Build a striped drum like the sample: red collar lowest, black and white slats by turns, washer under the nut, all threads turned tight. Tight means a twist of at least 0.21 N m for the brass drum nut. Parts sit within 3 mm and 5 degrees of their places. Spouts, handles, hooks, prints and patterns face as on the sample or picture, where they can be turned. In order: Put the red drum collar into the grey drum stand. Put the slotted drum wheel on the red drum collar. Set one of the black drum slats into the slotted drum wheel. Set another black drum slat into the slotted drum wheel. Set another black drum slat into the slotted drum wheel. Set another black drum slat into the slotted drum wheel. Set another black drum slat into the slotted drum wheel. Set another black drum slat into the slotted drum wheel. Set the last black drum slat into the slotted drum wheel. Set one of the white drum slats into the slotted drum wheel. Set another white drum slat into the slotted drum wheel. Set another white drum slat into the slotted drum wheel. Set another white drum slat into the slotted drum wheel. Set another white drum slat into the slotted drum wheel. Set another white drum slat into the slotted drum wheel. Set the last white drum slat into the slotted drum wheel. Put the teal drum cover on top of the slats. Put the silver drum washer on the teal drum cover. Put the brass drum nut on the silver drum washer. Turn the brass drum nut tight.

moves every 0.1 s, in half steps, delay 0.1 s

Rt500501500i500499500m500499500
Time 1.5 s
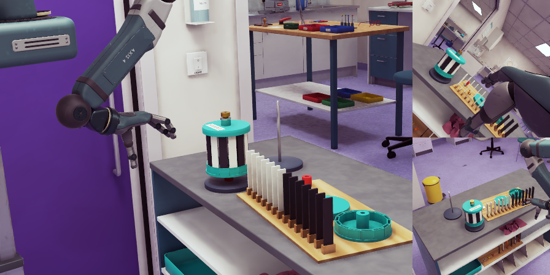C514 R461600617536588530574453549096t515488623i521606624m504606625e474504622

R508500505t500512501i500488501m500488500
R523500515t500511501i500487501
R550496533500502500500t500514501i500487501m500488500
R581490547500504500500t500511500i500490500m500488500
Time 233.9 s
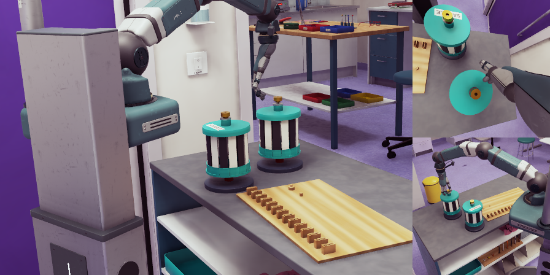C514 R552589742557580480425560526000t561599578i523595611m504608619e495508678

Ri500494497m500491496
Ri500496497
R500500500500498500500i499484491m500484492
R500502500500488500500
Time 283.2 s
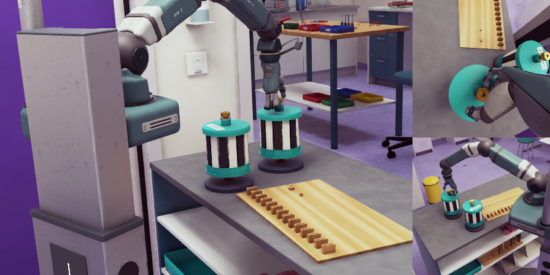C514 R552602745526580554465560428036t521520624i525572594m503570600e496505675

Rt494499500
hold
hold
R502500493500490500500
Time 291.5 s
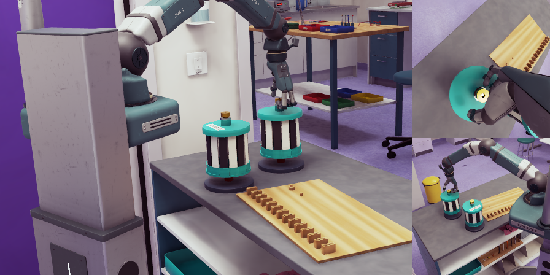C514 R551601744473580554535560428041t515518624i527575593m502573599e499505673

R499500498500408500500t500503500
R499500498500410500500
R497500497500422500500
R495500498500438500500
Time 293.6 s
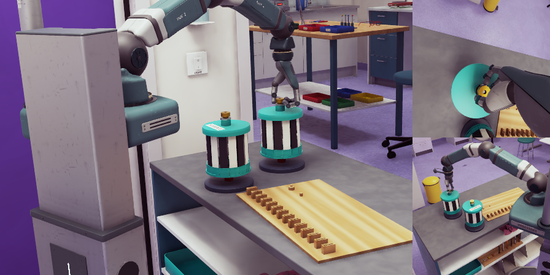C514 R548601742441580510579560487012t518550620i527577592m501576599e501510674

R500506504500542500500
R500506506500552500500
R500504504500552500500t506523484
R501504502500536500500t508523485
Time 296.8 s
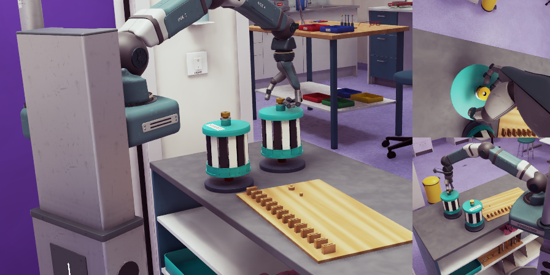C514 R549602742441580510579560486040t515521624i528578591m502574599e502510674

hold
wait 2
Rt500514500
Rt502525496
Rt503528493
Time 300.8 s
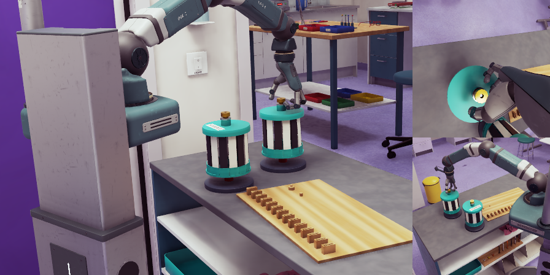C514 R552602742449580532567560457040t516523624i530580590m501575599e502509673

Rt500500501
hold
Ri495495505m503493504
hold
Ri495495505m503493504
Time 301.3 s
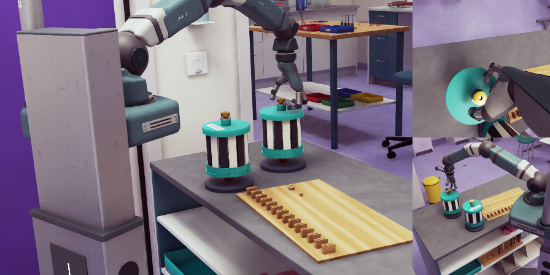C514 R552602742449580532567560457039t515522625i529580591m502574600e502509673

Ri498494504m501492503
Ri499493504m500492503
Ri499493504m500492502
Ri499493503m500492502
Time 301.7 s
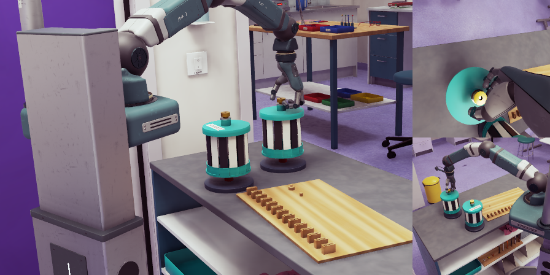C514 R552602742449580532567560457031t515522625i524572598m504564605e502509673

Ri499493503m501491502
Ri499493503m501491502
Ri499493502m501491501
Ri499492502m500491501
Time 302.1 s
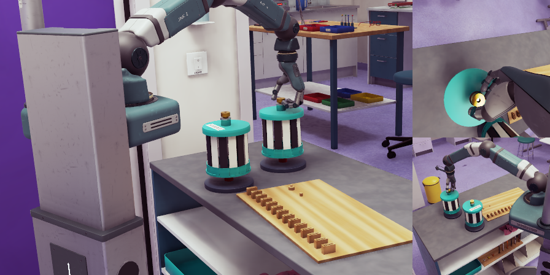C514 R553602741449580532567560457024t515523625i523564602m505559609e503509673

R491500505t500501499i499492502m500491501
Ri499492501m500491501
R494502507t499502499i499492501m500491500
R496502506t499504499i499492501m500491500
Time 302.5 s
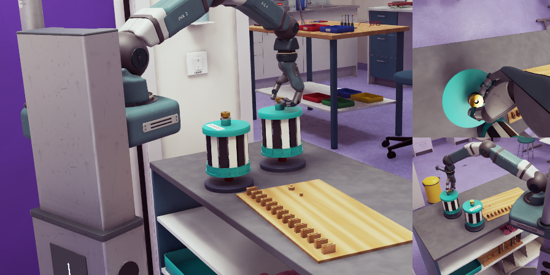C514 R553602741449580532567560457019t515521625i522556605m505552611e502509673

Rt500507499i500492501m501491500
Rt500510499i500492500m502491500
hold
hold
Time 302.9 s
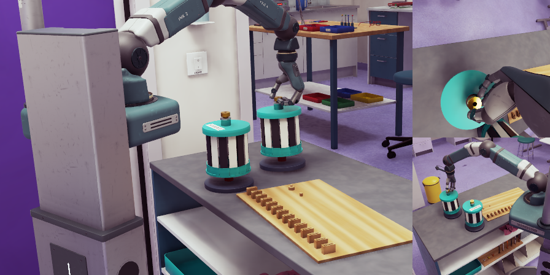C514 R553601741449580532567560457017t514517625i522552606m504546613e502509673

hold
hold
Rt501487499i498492500m499510508
Rt502481499m499514509
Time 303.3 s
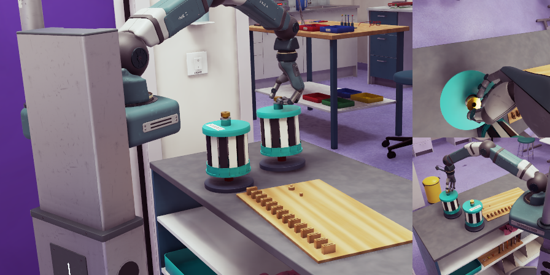C514 R553601741449580532567560457016t514516625i522550607m505543614e502509673

Rt504480499m500516509
Rt502488499i500492499m502516508
Rt499499500i500492499m503514507
Rt497504500i500492499m502512507
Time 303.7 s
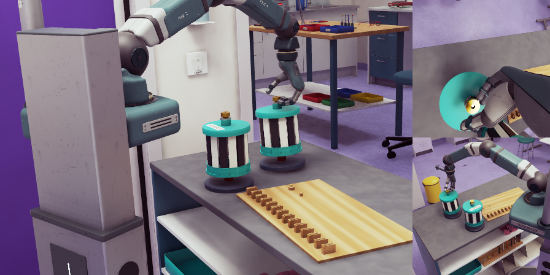C514 R553601741449580532567560457038t517496624i520546609m505554622e502509673

Ri500492499m500500503
Rt499503500i500492499m497491500
Ri499492498m497492500
Ri498492498
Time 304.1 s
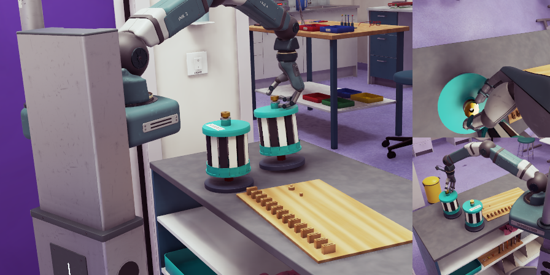C514 R553602741449580532567560457031t514501624i520538609m504555626e502509673

Ri498493498m500498500
Ri498495500
Ri500500503
Ri501506506
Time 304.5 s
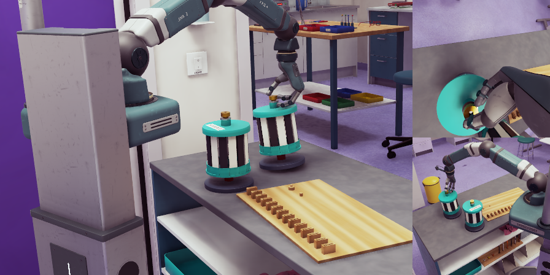C514 R553602741449580532567560457026t514502624i519534610m504552626e502509673

Ri502515510
R492504503500500500500i501515510
R494506502i499516508
R494508500500500500500i499513506m500499500
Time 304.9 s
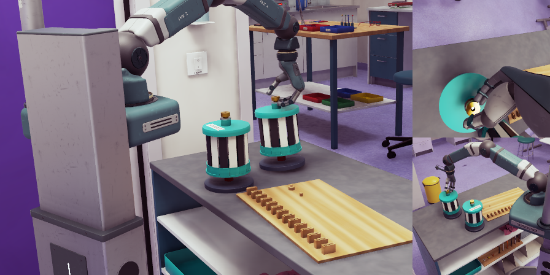C514 R553601741450580533567560457032t514502624i520545618m504552626e502509673

R496510500i500510505m500497499
R495512498i501505504m500495499
R495512498498502501500i502499502
R493512498i501494500
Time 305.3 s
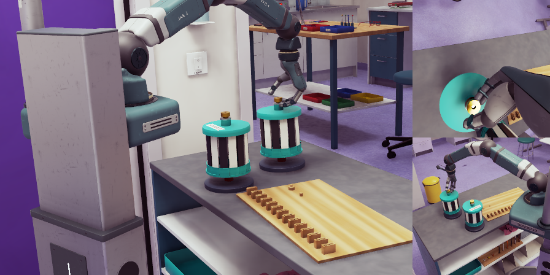C514 R555601740450580533567560457034t514502624i520548619m503552627e503508672

R493510498i500493499m500496499
R493510498500500500500i499494499m500497500
R495508498i499499501
R495506498i499505503m500499500
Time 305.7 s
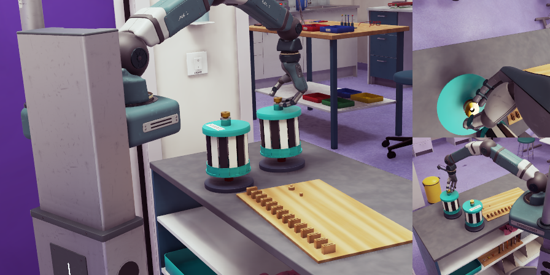C514 R555602738450580534566560456028t514501624i520541619m503548626e503508671

R494506500498500501500i499512506
Ri498517507
Ri499518506
Ri501518506
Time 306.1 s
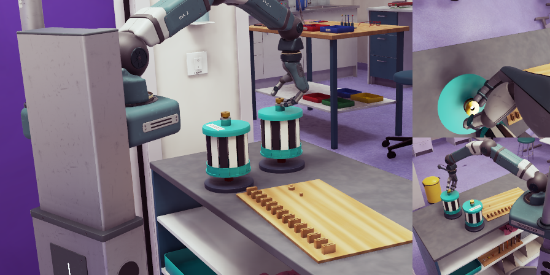C514 R556601738451580534566560455031t514502624i519546622m503548626e504508671

Ri504518506m500497499
R490512502i505518506m500495499
R496510500498500501500i506517506m500494499
R502508499498502501500i506517505
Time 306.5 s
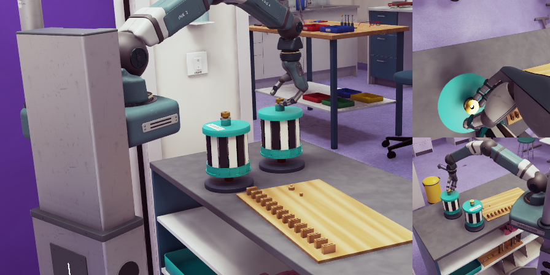C514 R556601738451580534566560455031t514502624i521549623m503547627e503508671

R508500497i504518505
R511490496i501518505
R508470497498498501500t500501500i497509502
R500450500500492500500t500503500i496492498
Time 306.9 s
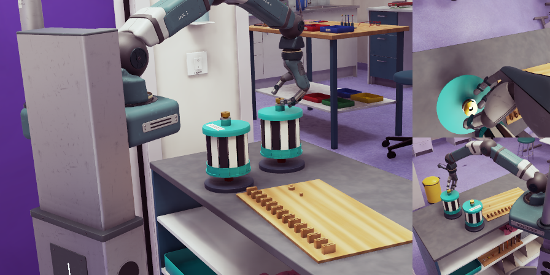C514 R557599737450580534566560455038t514502624i524566628m503543626e504508671

R485452512500468500500t501504500i498487497
R473466525500442500500i499489497
R472482527500440500500t500503500i500494498
R478488521500456500500t500502500
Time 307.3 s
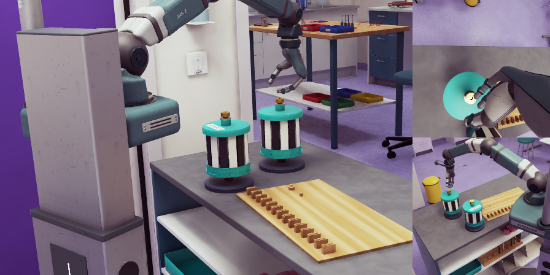C514 R554591740443580519575560474028t515505624i521554625m503543626e502506671

R488492509500476500500
R496498501i500499500
hold
R500502500500500500500
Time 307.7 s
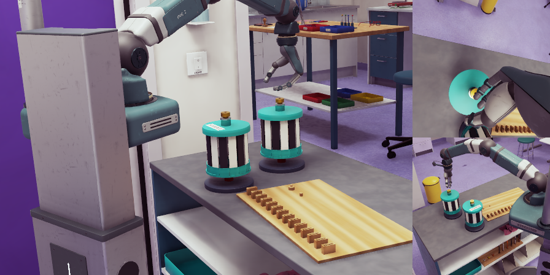C514 R551590741441580511579560486026t515507624i521552624m503543626e501507672

R500500500t514508501i500506499m499508500
Rt542531494i501521490m499529494
Rt554556478i502528481m501539486
Rt538574460m502532487
Rt512564459m502515493
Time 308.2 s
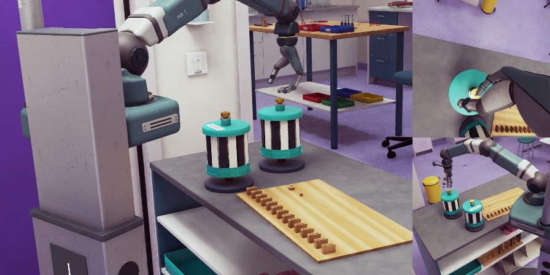C514 R551590741441580511579560486020t553531621i522568615m502566620e501507672

Rt495541471m502506497
Rt493517487m501503498
Rt495506496
Rt497501500
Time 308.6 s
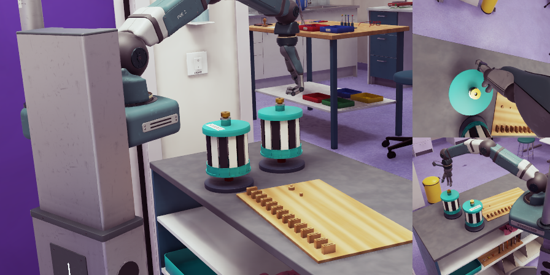C514 R551590741441580511579560486000t567595579i523580605m505583612e501507672

R500502500i499488493m500486493
R500510500t499500501i499487493m500485492
R500522500i500491495m500490494
R500528500i500497498m500497498
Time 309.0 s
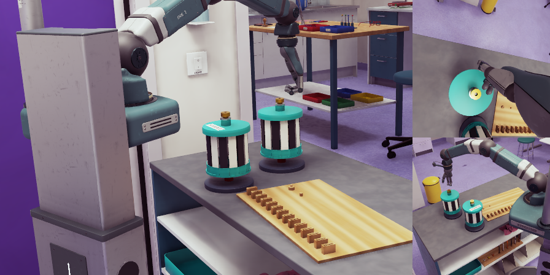C514 R551591741441580511579560486000t564596579i522569599m505571604e502507673

R501528502t498501500i500497498m500496497
R501518502t496502499i500496497
R500508500t501500500i500498499m500498499
Rt502499500
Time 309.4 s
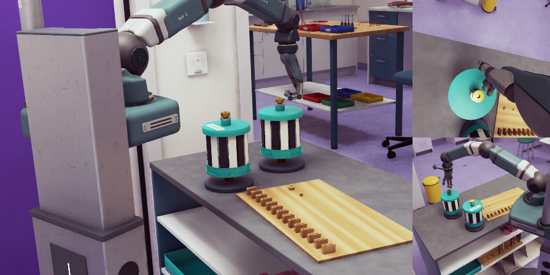C514 R551596742441580510579560486000t562597579i522566596m505567601e502510673

hold
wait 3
Rt504491505
Rt502492504
Rt508488505
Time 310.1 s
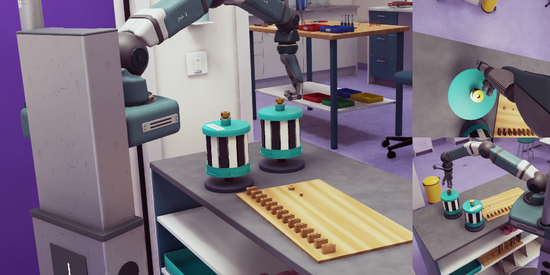C514 R551596741441580511579560486000t566592582i522566597m505568602e502510673

Rt525471506
Rt525471506
Rt522468504
Rt511471504
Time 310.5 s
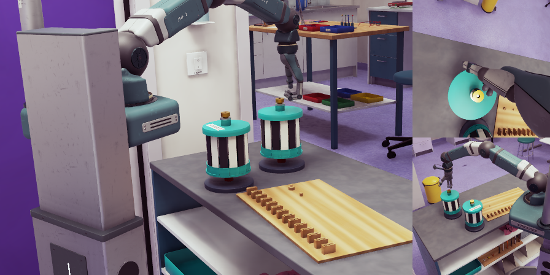C514 R551596742441580511579560486000t589565589i522566597m505568602e502510673

Rt505474506
Rt504474504
Rt502474503
Rt497476505
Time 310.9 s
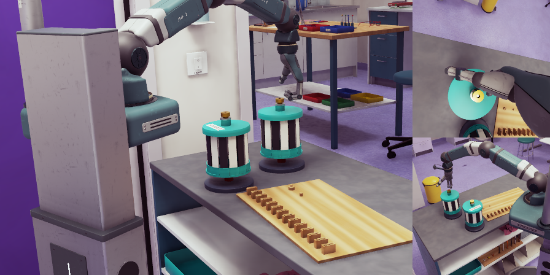C514 R551596742441580511579560486019t597533594i522566597m505568602e502510673

Rt494477506
Rt492478505
Rt489492507
Rt487499508
